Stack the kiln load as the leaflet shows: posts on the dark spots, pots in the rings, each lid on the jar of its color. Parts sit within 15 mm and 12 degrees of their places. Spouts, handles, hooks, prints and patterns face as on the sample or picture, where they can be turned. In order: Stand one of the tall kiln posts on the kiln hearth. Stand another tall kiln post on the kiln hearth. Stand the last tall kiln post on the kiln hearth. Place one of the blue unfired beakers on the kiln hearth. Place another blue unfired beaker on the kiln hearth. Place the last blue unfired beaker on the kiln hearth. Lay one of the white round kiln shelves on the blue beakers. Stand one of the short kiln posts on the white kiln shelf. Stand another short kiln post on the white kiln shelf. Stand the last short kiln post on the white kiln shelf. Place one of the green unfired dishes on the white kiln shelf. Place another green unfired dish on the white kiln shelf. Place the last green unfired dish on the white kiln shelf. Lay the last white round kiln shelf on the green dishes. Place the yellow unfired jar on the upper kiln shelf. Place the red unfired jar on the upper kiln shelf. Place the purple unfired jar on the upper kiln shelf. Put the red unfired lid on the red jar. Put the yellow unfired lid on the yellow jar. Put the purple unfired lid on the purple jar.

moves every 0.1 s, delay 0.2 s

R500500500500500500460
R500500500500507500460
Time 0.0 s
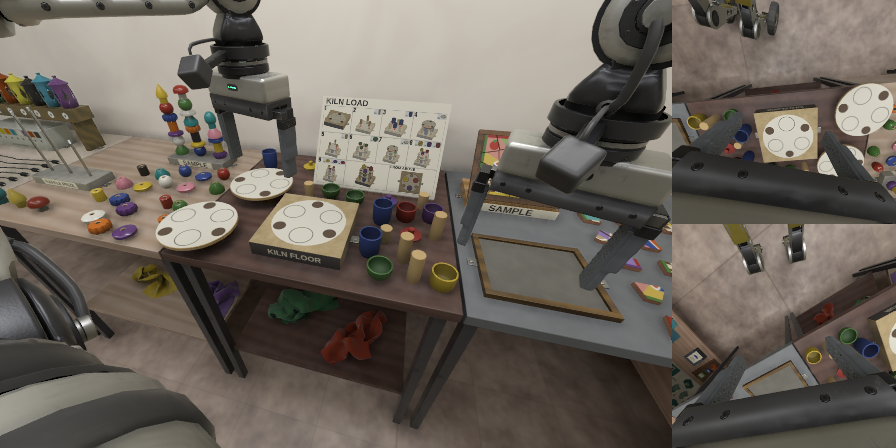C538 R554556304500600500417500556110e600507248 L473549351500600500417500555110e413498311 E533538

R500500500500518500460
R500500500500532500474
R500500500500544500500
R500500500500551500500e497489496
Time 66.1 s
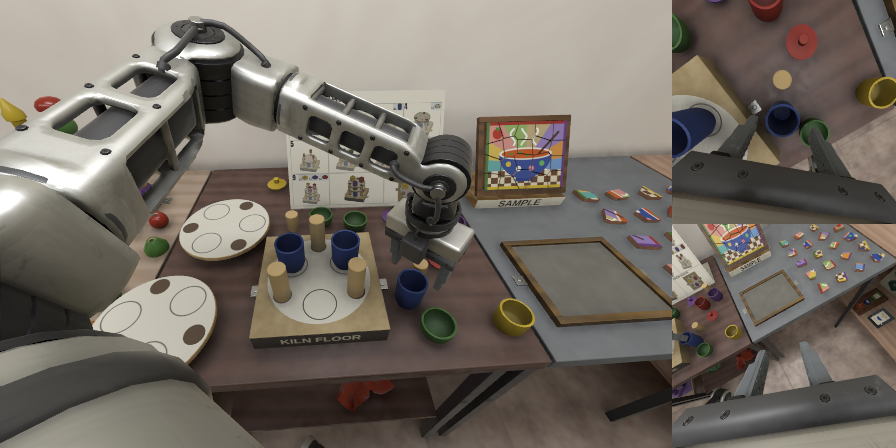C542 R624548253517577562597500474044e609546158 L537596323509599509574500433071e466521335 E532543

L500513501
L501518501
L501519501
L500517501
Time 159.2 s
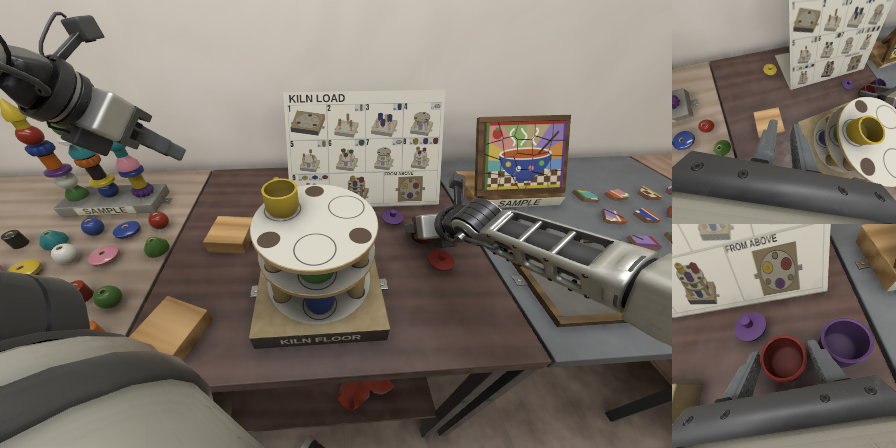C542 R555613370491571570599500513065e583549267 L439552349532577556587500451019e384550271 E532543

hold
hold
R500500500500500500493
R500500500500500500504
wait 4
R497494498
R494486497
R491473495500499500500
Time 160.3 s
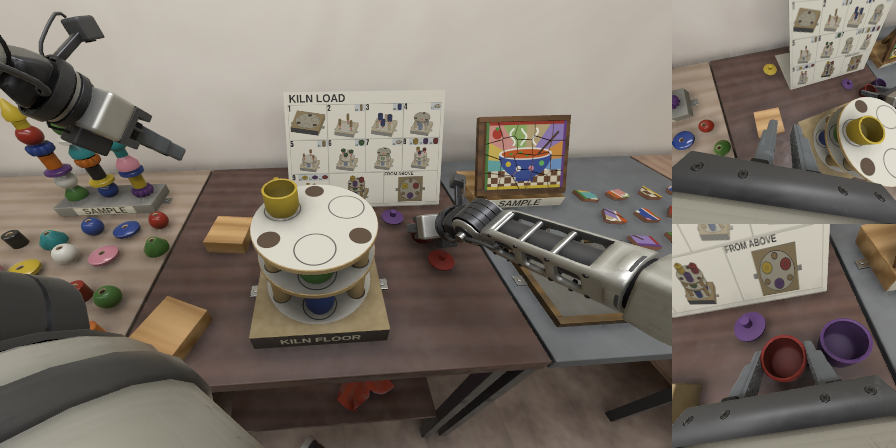C542 R555613369491571570599500513054e583549267 L439552349532577556587500451019e384550271 E532542

R487462492500498500500e512474498
R483454490500497500500e512470497
R482452489500496500500e510470497
R479452488500496500500e508471497
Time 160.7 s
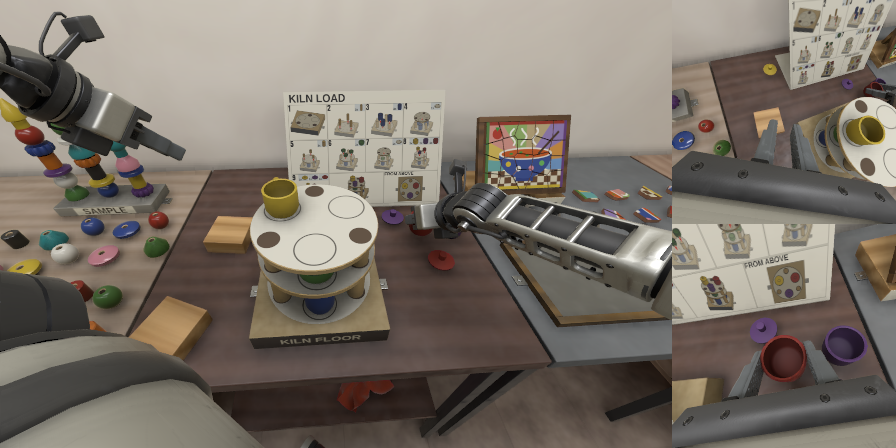C542 R550599367490571570599499515054e588539266 L439552349532577556587500451019e384550271 E532543

R476453486500496500500e504471497
R471457483500495501500
R469460482500495501500
R466463480500496500500
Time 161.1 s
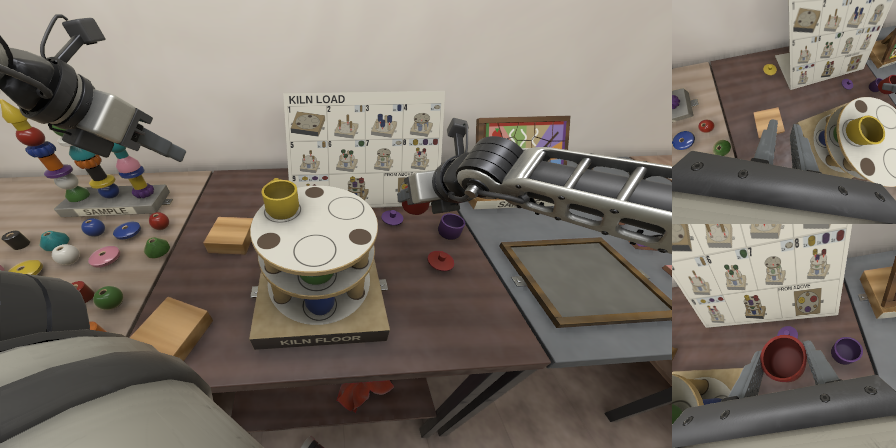C542 R540578361486570570598499521054e590526265 L439552349532577556587500451019e384550272 E532542

R462468478500496500500
R460473476500495500500
R459477476499496500500
R461484477500498500500
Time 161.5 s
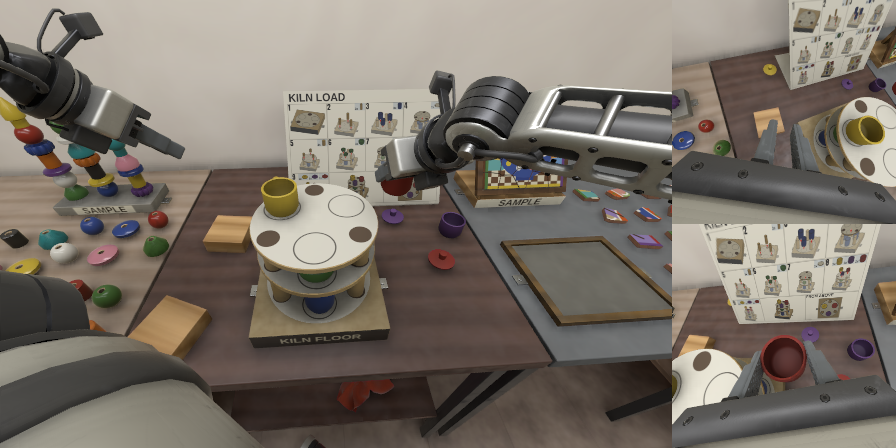C542 R525562352481570569596500527054e587517265 L439552349532577556587500451019e384550272 E532543

R465493479500499500500e485487505
R476501486
R487507493
R495507497
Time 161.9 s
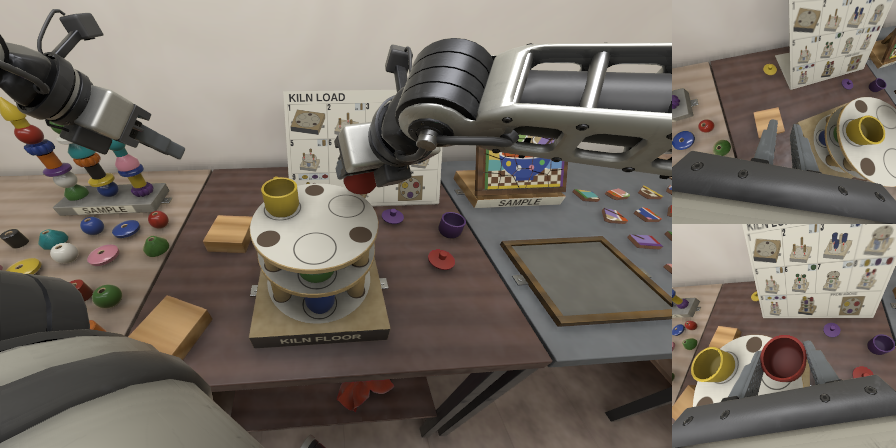C542 R508558342479570568595500530054e581513267 L439552349532577556587500451019e384550271 E532543

hold
hold
hold
R500506501
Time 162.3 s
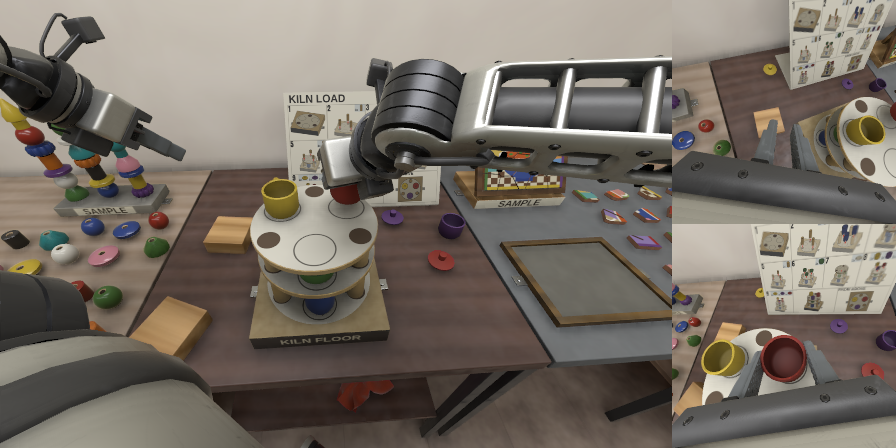C542 R506560341478571567595500530054e580514268 L439552349532577556587500451019e384550271 E532542

R500511501
R499513501
R499511501
R500508501
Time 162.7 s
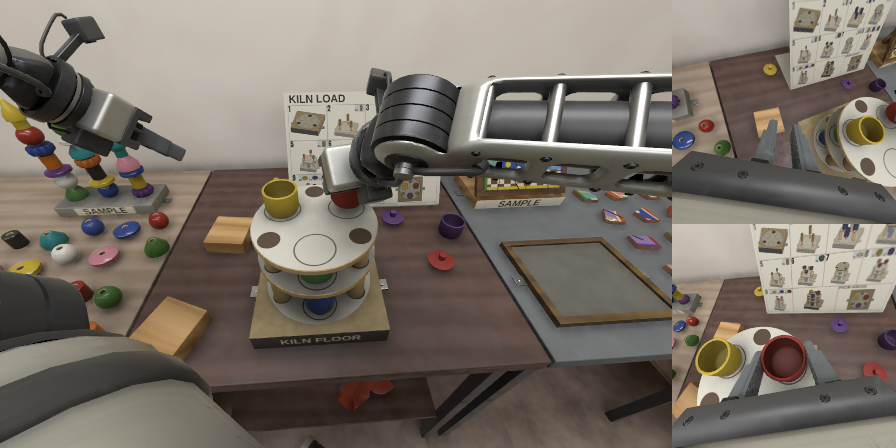C542 R506564341478571567595500530054e580516268 L439552349532577556587500451019e384550271 E532543

R500505500
hold
hold
R500501500500500499517
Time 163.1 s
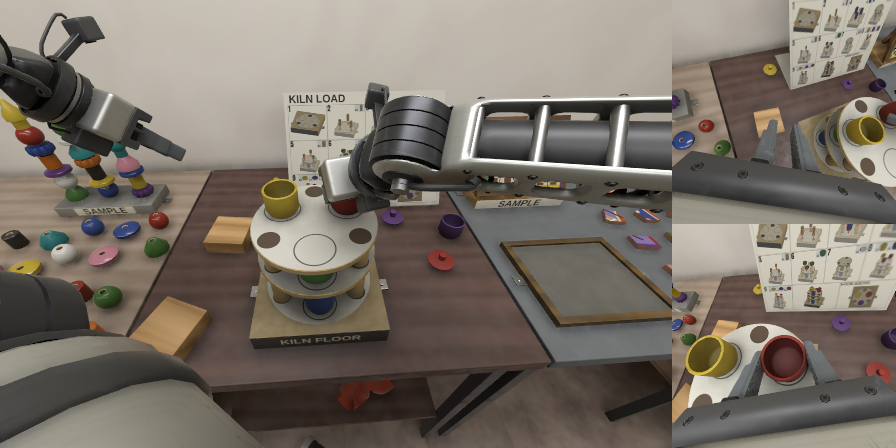C542 R506566341478571568595500530054e580517269 L439552349532577556587500451019e384550271 E532543

hold
hold
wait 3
R500493499
R501486498
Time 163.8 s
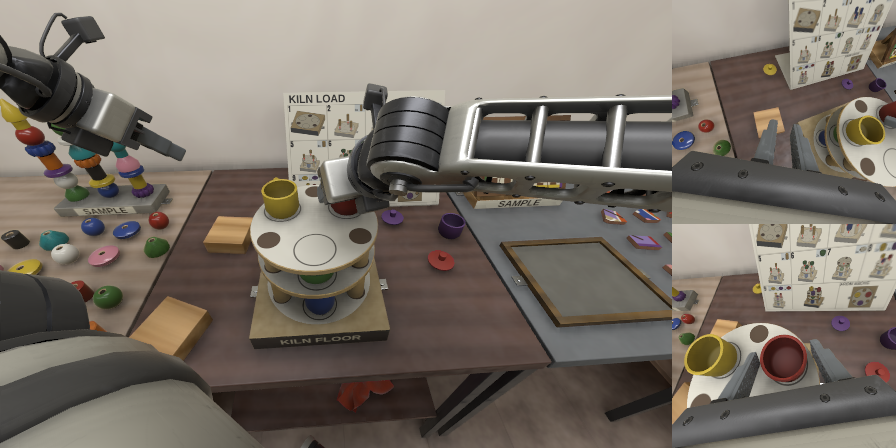C542 R506566341479571568595499530071e580517269 L439552349532577556587500451019e384550271 E532543

R505476497
R510469498
R520474502501502501500
R529485507501503501500
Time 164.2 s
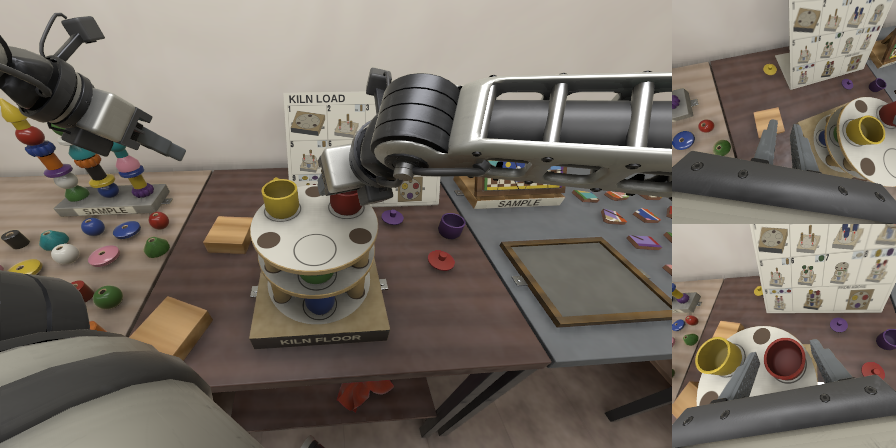C542 R508558340479571568595499530071e582512267 L439552349532577556587500451019e384550271 E532543

R537499513502505500500e518501490
R543511518502506500500e519506490
R545520519502507501500
R544525519503507501500
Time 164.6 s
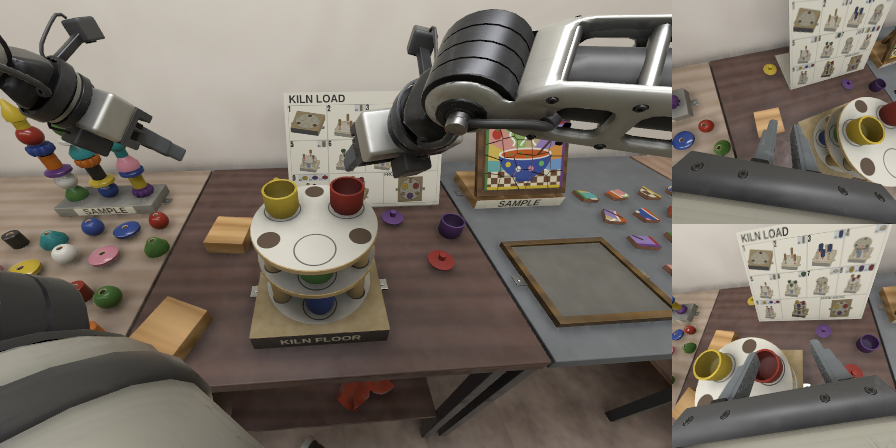C542 R521554344483569570597499525071e590513262 L439552349532577556587500451019e384550271 E532543

R542528519503507500500
R540529519503507500500
R538531518503507501500
R538533518503508501500
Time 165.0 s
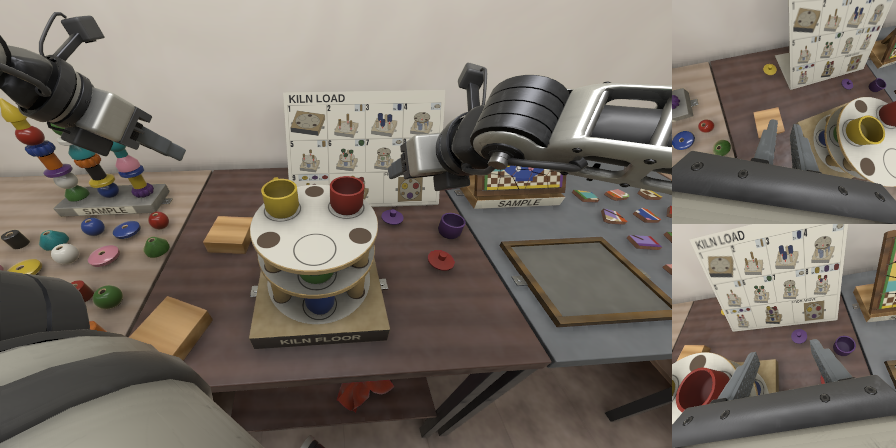C542 R541565353490566574599499514071e596522260 L439552349532577556587500451019e384550271 E532543

R535536517503508500500e503521499
R533538516502507500500
R531539516502506501500
R530539515502505501500
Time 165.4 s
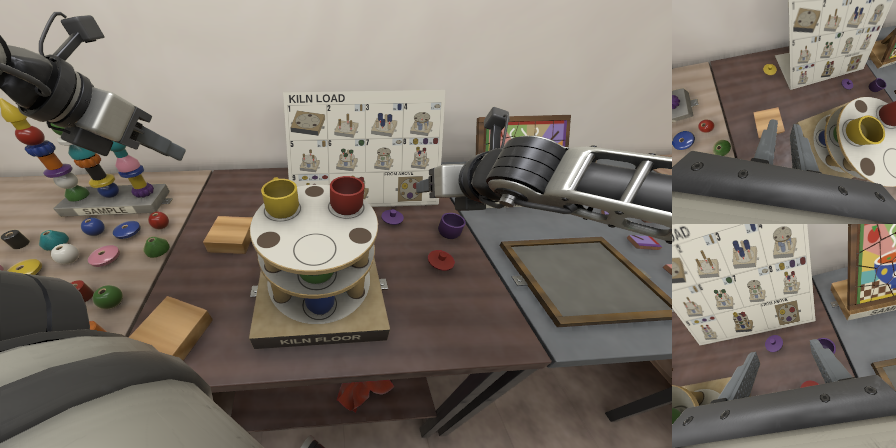C542 R557580360498563578600500503071e598531259 L439552349532577556587500451019e384550272 E532543

R527538514502503500500
R524533513501502499500
R517524509
R510514505
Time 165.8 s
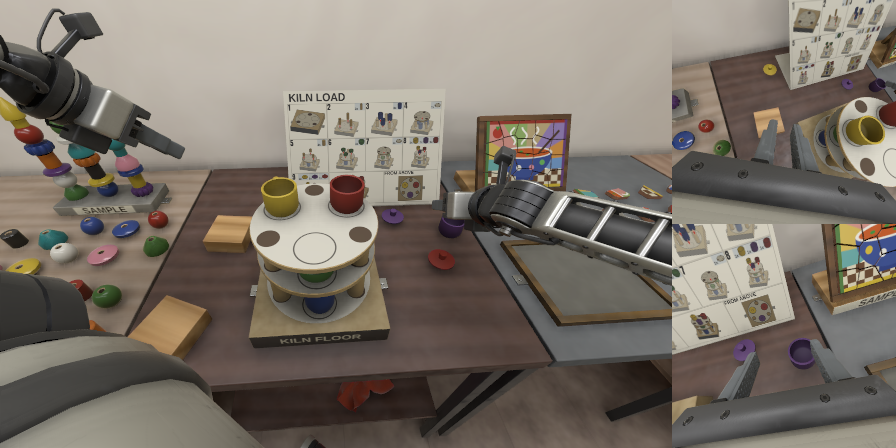C542 R569596367502561579600501497071e596543260 L439552349532577556587500451019e384550272 E532543

R504506502e497500501
R501502501
R500500500
hold
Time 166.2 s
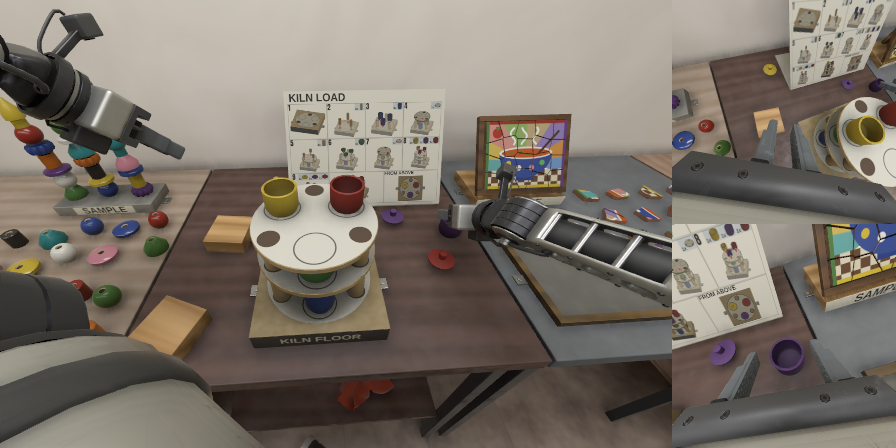C542 R573603369503561579600500496071e594545261 L439552349532577556587500451019e384550271 E532543

R501501500
R500505503
R500511505
R501516507 L500500500
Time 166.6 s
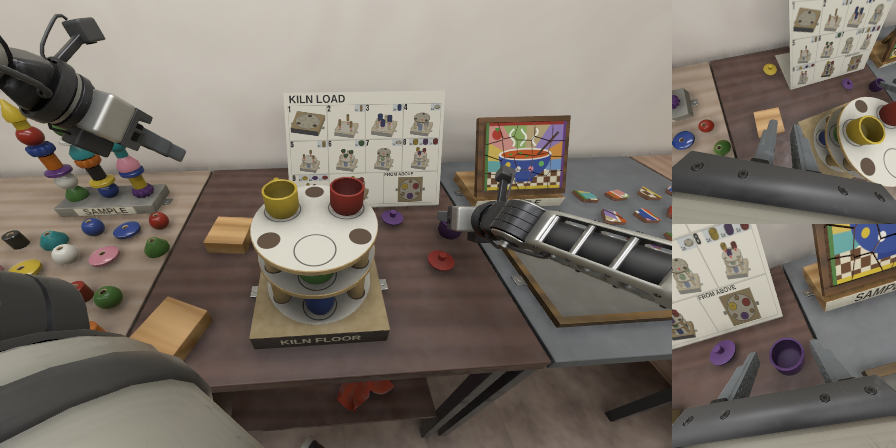C542 R574603369503561579600500496071e593546261 L439553349532577556587500451019e384550271 E532543

R501517508
R500515507
R500510505
R500507503
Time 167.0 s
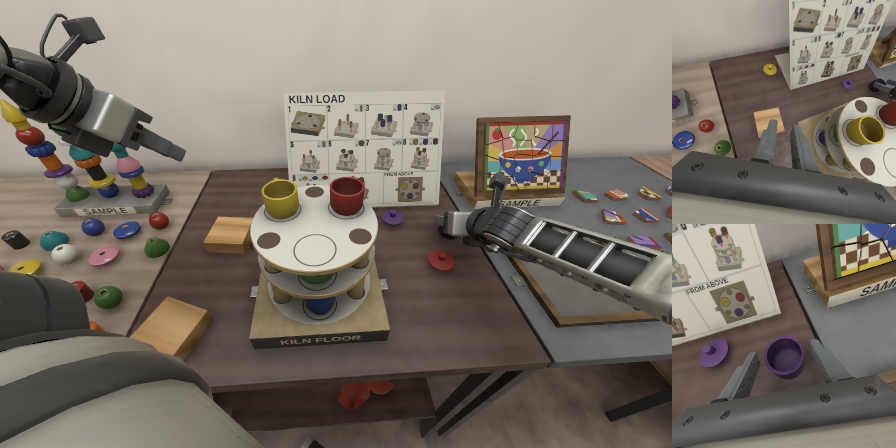C542 R574610372503561579600500496071e588550264 L439553349532577556587500451019e384550271 E532543

R501504502
hold
hold
hold
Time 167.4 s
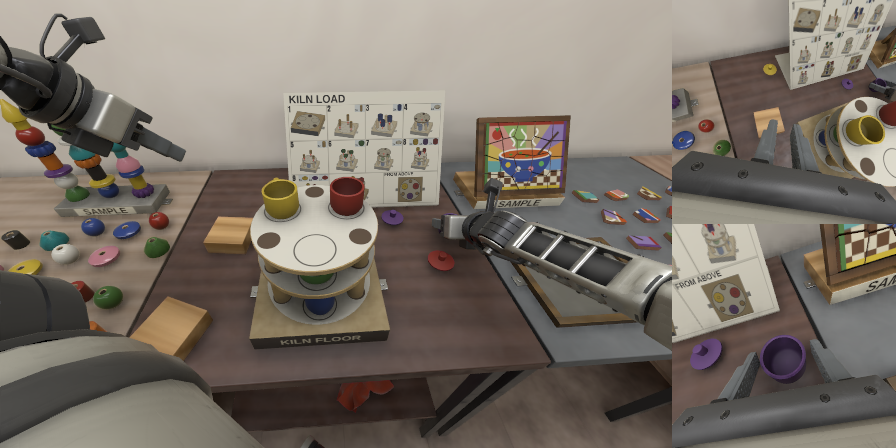C542 R574613373503561579600500496071e586552265 L439553349532577556587500451019e384550271 E532543

R500500500500500500479
hold
R500500500
R500500500500501500493
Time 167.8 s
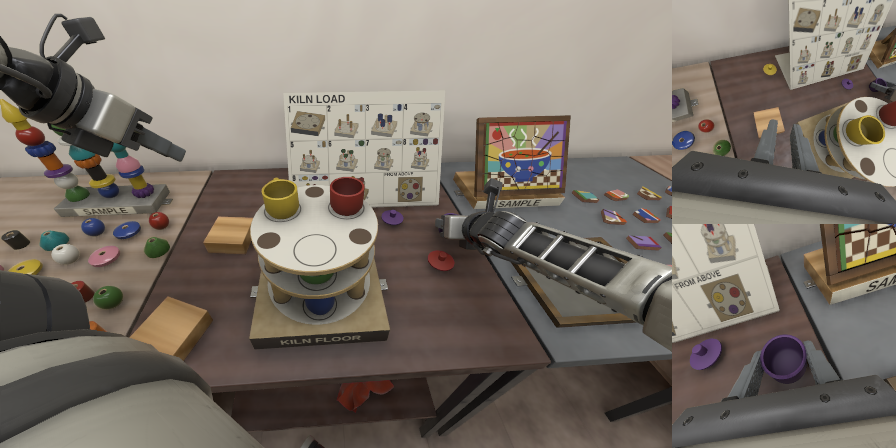C542 R574613373503561579600500496054e586552265 L439553349532577556587500451019e384550271 E532543

hold
R499500500500500500504
hold
hold
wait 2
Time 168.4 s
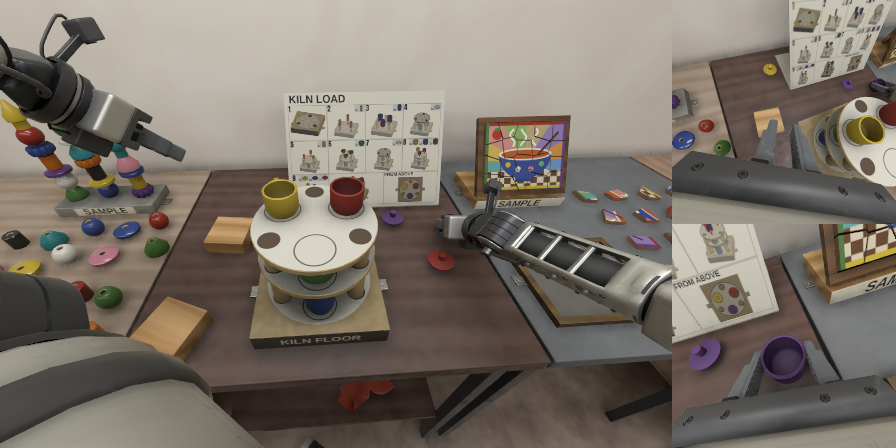C542 R574613373503561579600500496054e586552265 L439553349532577556587500451019e384550271 E532543

hold
R498494499
R495486496
R492474490500499500500
R490465483500498500500e524476491
R488463474500497500500
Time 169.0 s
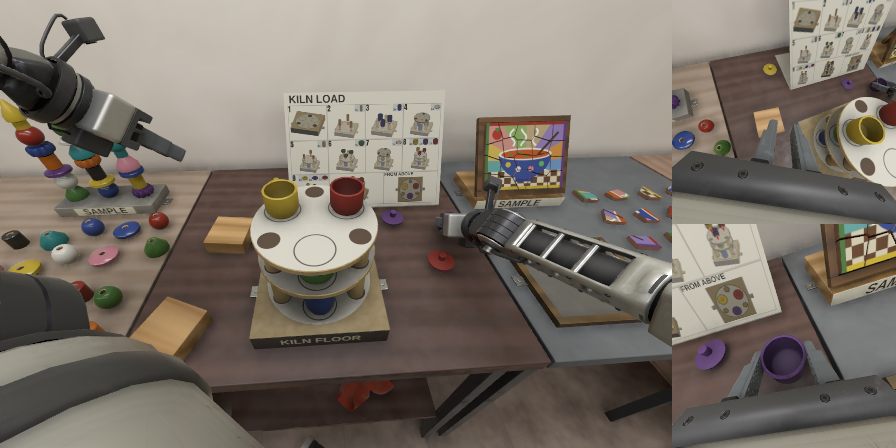C542 R572609372503561579600500496054e590549263 L439553349532577556587500451019e384550271 E532543

R488465465500495500500
R490471457500494500500
R491477452499493500500e531483469
R488480452499492501500e526482471
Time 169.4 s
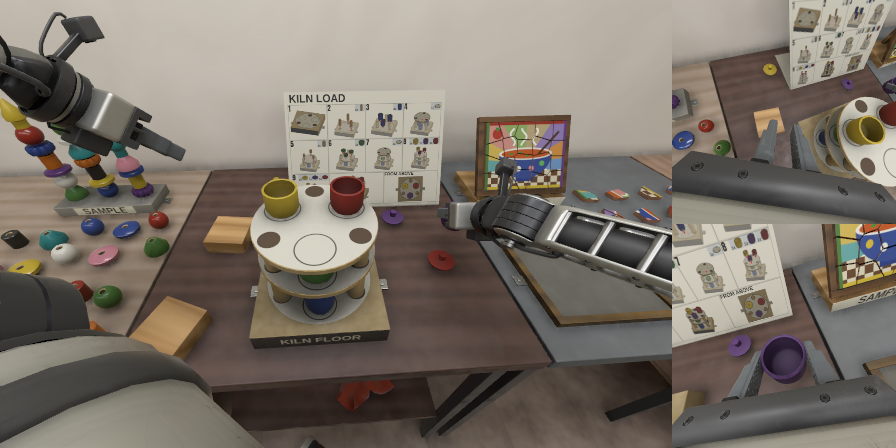C542 R567593359499560580600500502054e604539253 L439552349532577556587500451019e384550271 E532543

R483481453500491501500e521484473
R476481456500491500500
R471478460499491500500
R466478464499492500500e504486492
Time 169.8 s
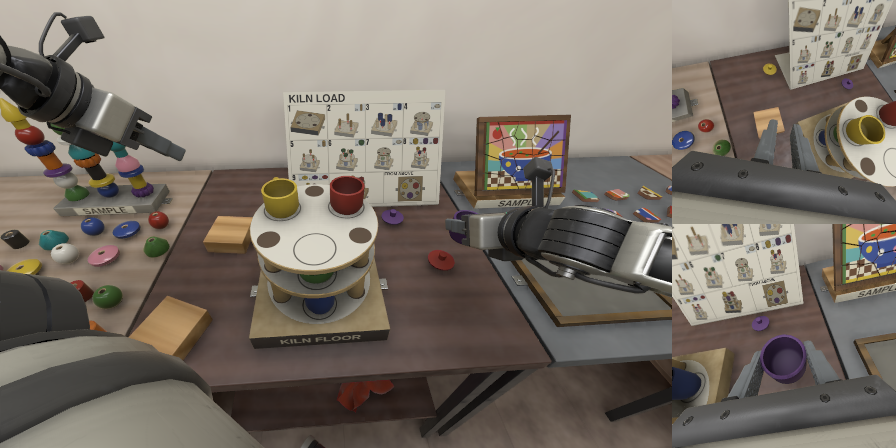C542 R560584339489560579599500514054e613532241 L439552349532577556587500451019e384550271 E532543

R462477468500492500500e500485499 Le500501500
R459477471500491500500e497485504
R457476474500491500500e491484511
R455478478499492500500e488486516
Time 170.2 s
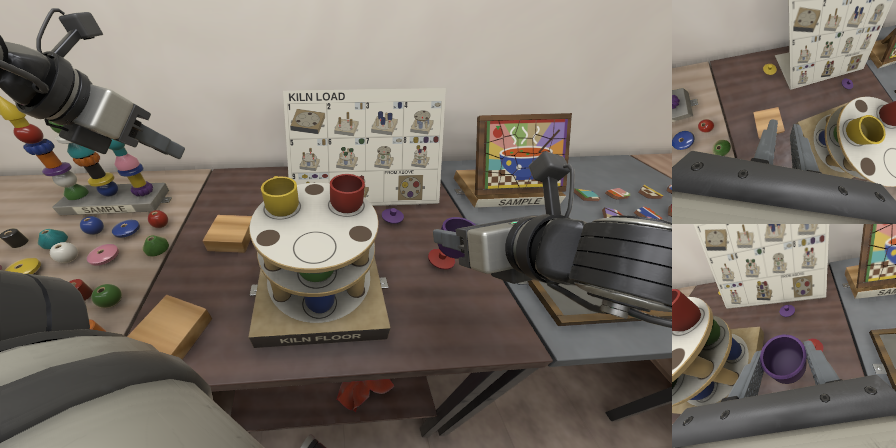C542 R545573323479560577597500526054e614526240 L439552349532576556587500451019e384550271 E532543

R453478483499492500500e483485521
R451478490500492500500e476482526
R450480496500492500500e472483528
R449482503500493500500e466486530
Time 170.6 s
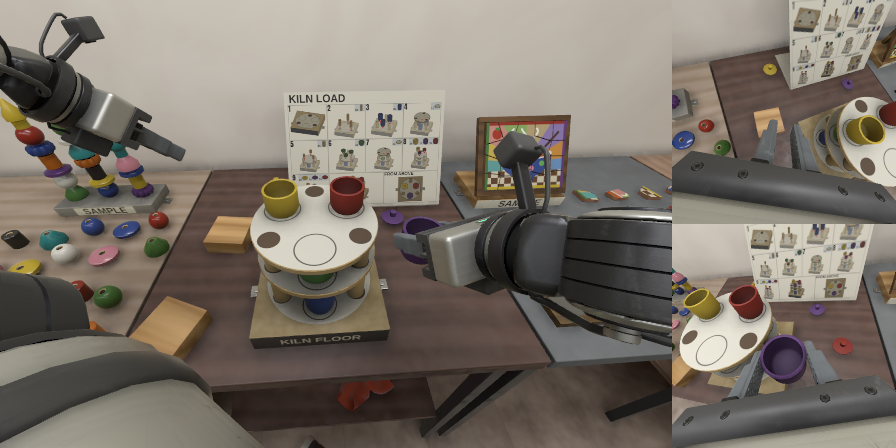C542 R525564315470561573593500538054e606519249 L439552349532577556587500451019e384550271 E532543

R450485508501495500500e461489530
R454492508e462494527
R461499506500499501500e466500522
R475505503e478503514
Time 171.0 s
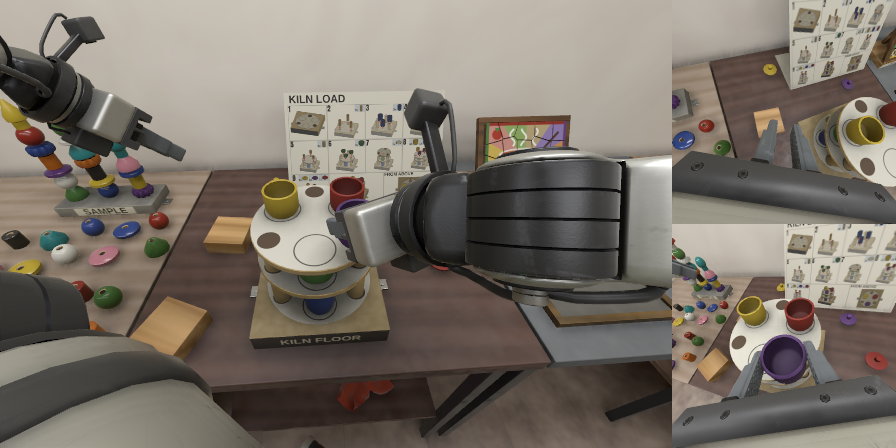C542 R503557317464561571589499546054e590514262 L439552349532577556587500451019e384550271 E532542

R489509500
R497507499
hold
hold
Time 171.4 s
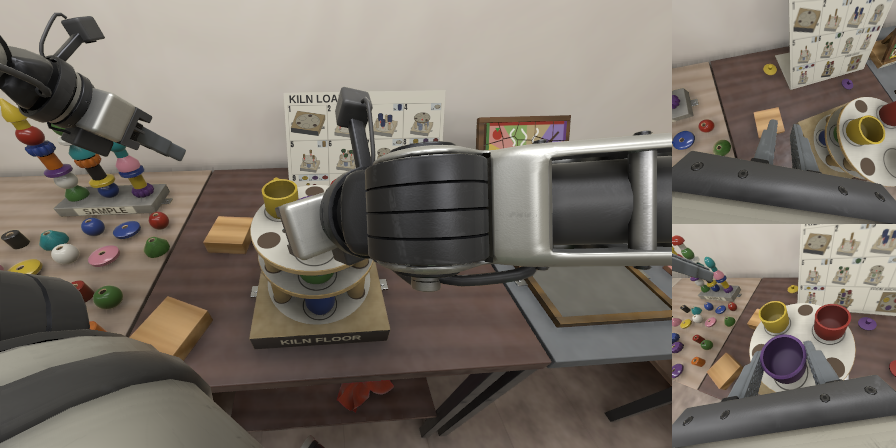C542 R493559318463561570589500546054e584516267 L439552349532577556587500451019e384550271 E532542

hold
R501505500
R501511499
R501513499
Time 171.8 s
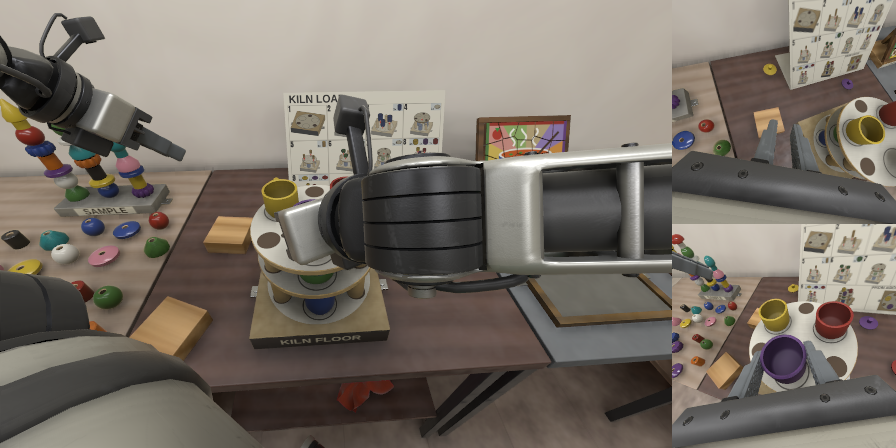C542 R494560318463561570589500546054e584516267 L439552349532577556587500451019e384550271 E532543

R500512500
R500508500
R500505500500500499500
hold
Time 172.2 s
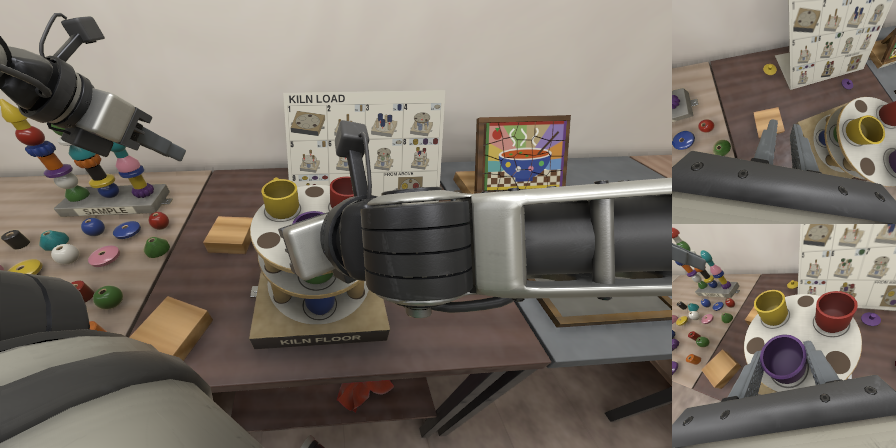C542 R494565317463561570589500546054e584520267 L439552349532577556587500451019e384550271 E532543

hold
hold
R500500500500500500517
hold
hold
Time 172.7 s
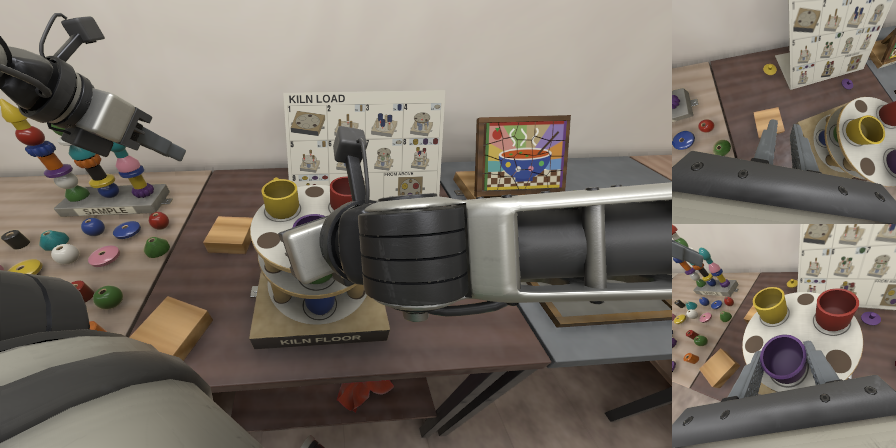C542 R494566317464561570589500546056e584520268 L439552349532577556587500451019e384550271 E532543

hold
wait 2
R501494499
R503486498
R507475497e507482492
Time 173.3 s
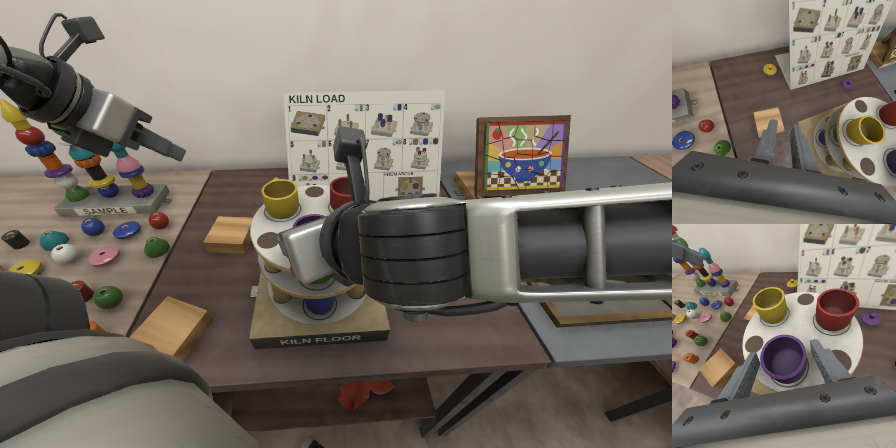C542 R494565317464561570589500546071e584520267 L439552349532577556587500451019e384550271 E532543

R512469498e511479488
R521475503e519484484
R531487509e525493481
R539501515498500499500
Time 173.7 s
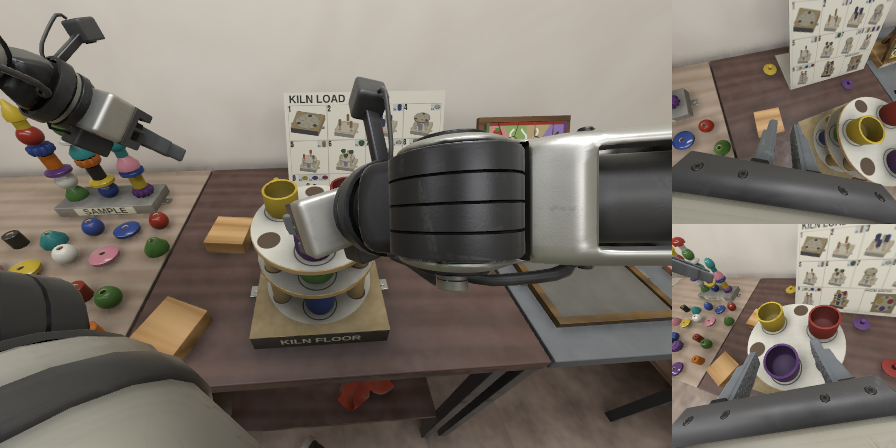C542 R499554317464561570589500546071e589512262 L439552349532576556587500451019e384550271 E532543

R543514518496500498500
R544522519495500498500
R543525520495500497500
R542528520494500497500e513508489
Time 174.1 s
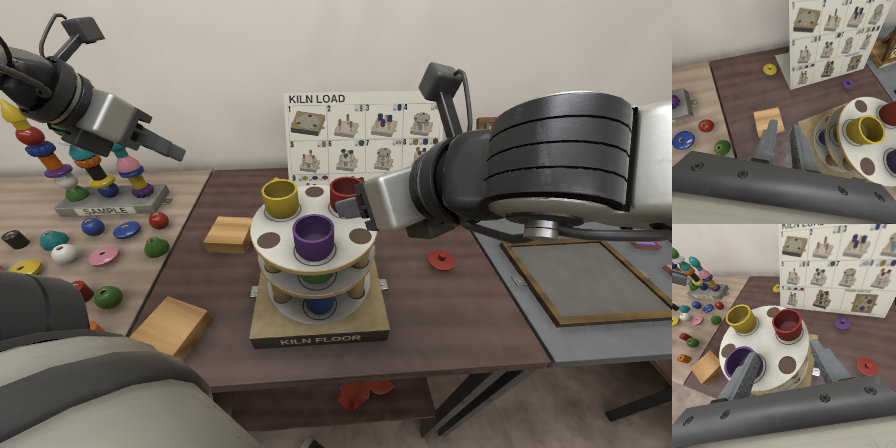C542 R518558324465565567589500546071e601515254 L439552349532577556587500451019e384550271 E532543

R541529519494500497500
R540531518494500497500
R538535518494500497500
R536537517495500497500
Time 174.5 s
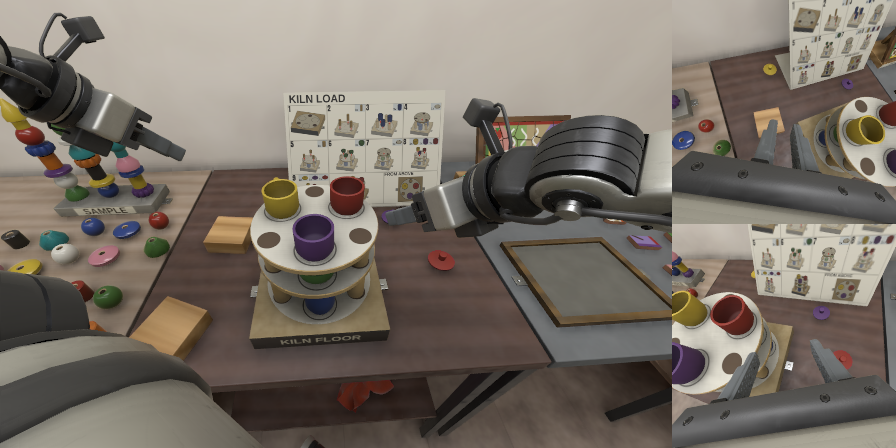C542 R536571332468573561589500546071e606520250 L439552349532577556587500451019e384550271 E532543

R534539516495500496500
R531540515496500497500
R528541515497500498500
R527540514
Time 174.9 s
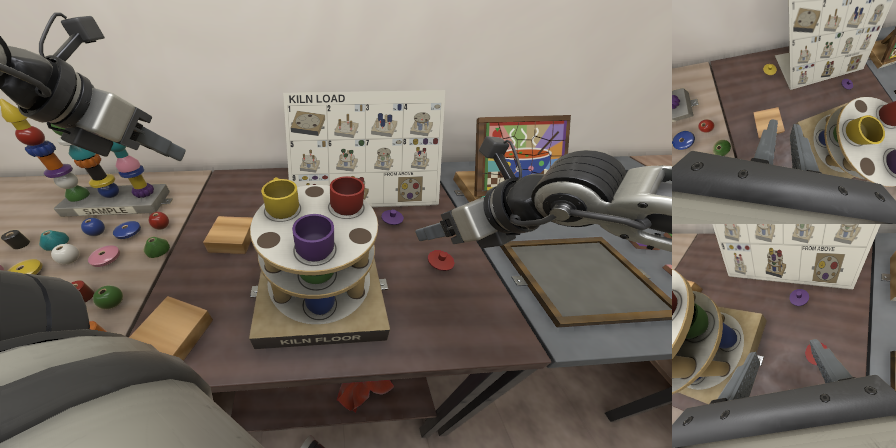C542 R551588339471578555588500547071e606529251 L439552349532577556587500451019e384550271 E532542

R524536513
R517526509
R510515506
R504506503
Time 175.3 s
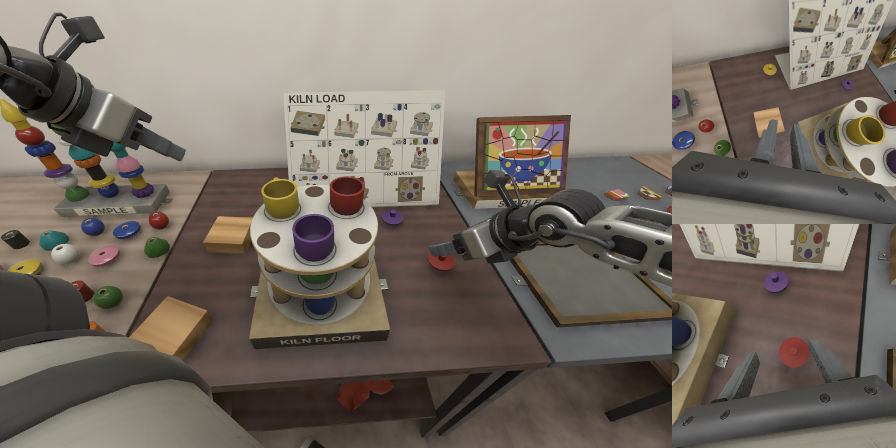C542 R561603345471579554588500547071e605539252 L439552349532577556587500451019e384550271 E532543

hold
hold
R499504501500500500461
R499510503e496503504
R498514504
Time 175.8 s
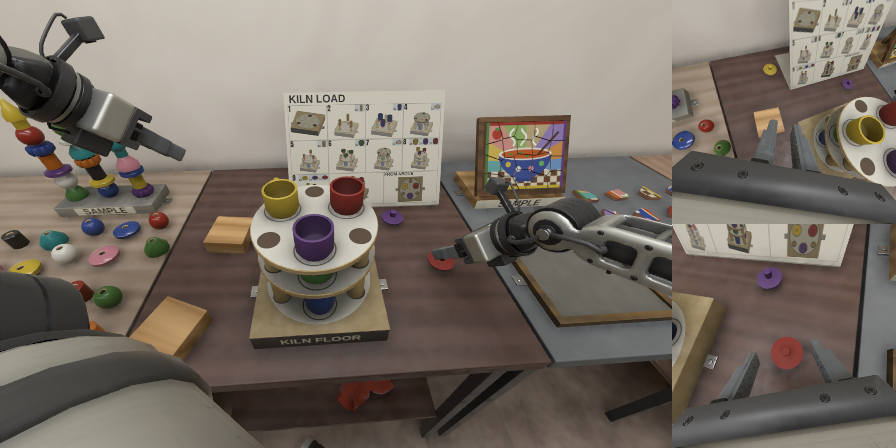C542 R562605346472579554589500547071e604541252 L439552349532577556587500451019e384550271 E532543

R498514504
R497512503
R499509503
R499505502
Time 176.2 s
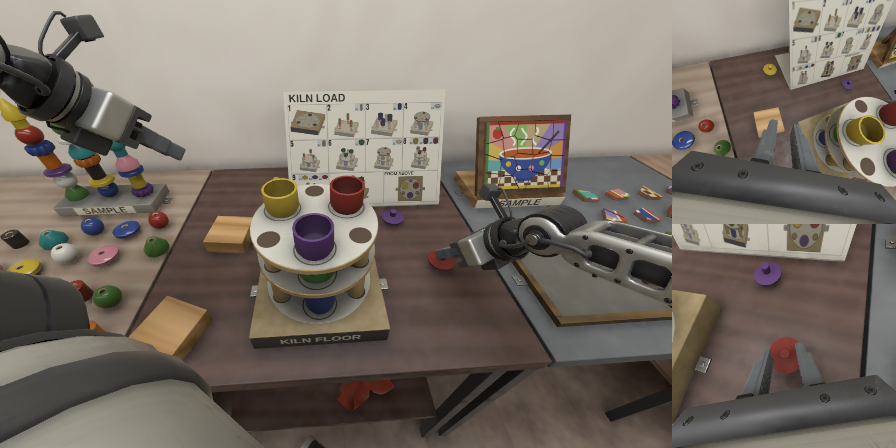C542 R561611347472579554588500547032e602544254 L439552349532577556587500451019e384550271 E532543

R499503501
hold
hold
hold
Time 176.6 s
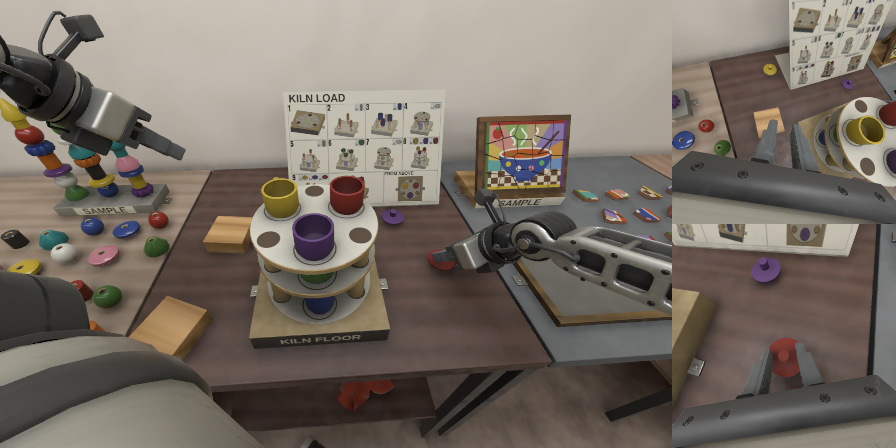C542 R561613348472579554589500547032e601545255 L439552349532577556587500451019e384550271 E532543

R500500500500500500479
hold
hold
hold
hold
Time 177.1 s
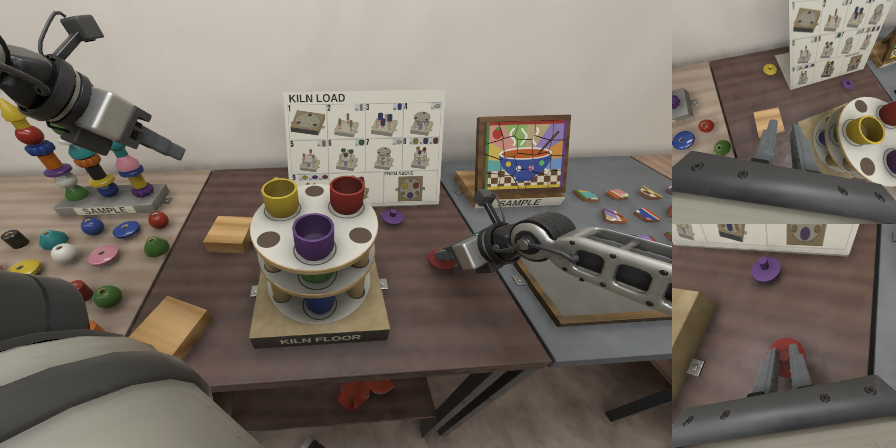C542 R561613348472579554589500547015e601545255 L439552349532577556587500451019e384550271 E532543

R500500500500500500494
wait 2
R498494499
R495487499
R490475499
R485464498
R482456497
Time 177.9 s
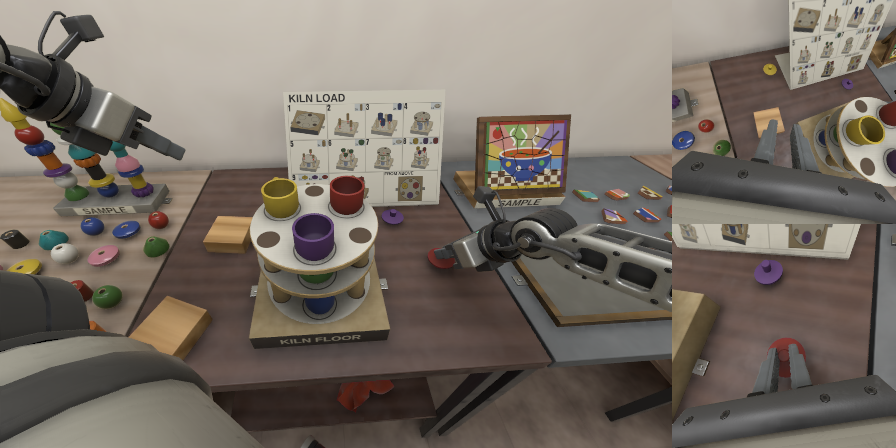C542 R559609348472579554589500546015e602541255 L439552349532577556587500451019e384550271 E532542

R481453497
R480452497
R479452497e495470503
R478453497
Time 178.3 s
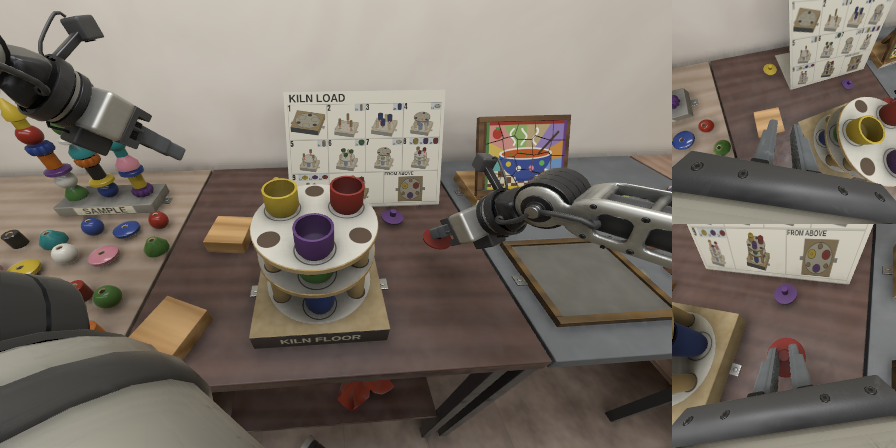C542 R551590346472579554589500546015e602530256 L439552349532577556587500451019e384550271 E532543

R477454497
R475456496
R471457496
R466462495
